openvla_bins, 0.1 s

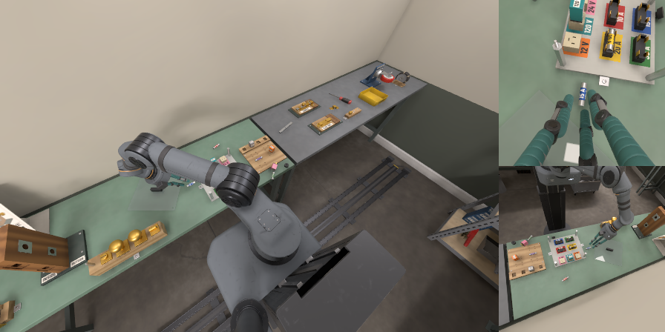R -356 82 945, 37 26 89, 93 -10 -36, 29. Base. Camera 883, 0 -57 -82

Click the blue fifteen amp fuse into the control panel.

128 128 127 116 123 96 58 128 128 128
